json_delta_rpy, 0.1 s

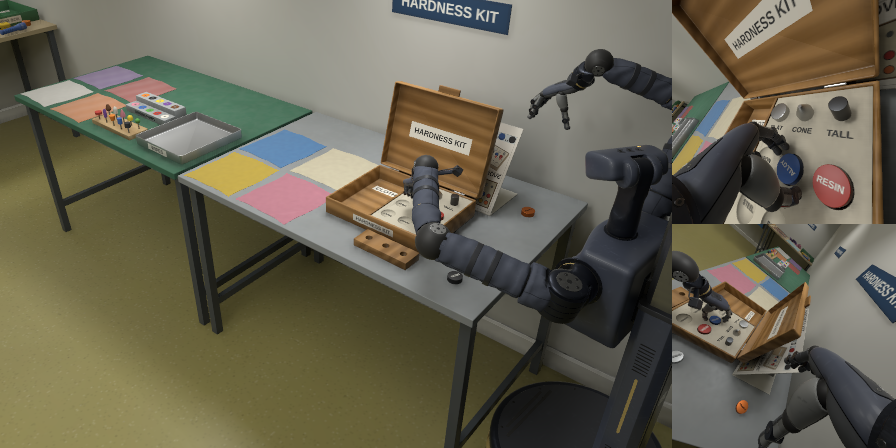R 407 -229 360, 0 0 -100, 100 0 0, 96, tips 15 -12 123, 21 106 124, 4 106 125, -13 107 122, -28 104 102. L 653 42 72, 0 0 -100, -76 64 0, 54, tips 15 -12 124, 24 -81 125, 6 -81 126, -10 -40 64, -22 -40 58. Base. Camera -400 1415 1123, 61 -58 -55, -69 -72 -1

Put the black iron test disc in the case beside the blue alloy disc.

{"left": {"position": {"x": 0.3, "y": -0.2, "z": 1.2}, "grip": 0.59, "thumb": {"thumb_x": 0.0, "thumb_y": 2.1, "thumb_z": 0.0}, "index": {"index_x": 0.0, "index_y": -1.9, "index_z": 0.0}, "middle": {"middle_x": 0.0, "middle_y": -2.0, "middle_z": 0.0}, "ring": {"ring_x": 0.0, "ring_y": 0.1, "ring_z": 1.2}}}
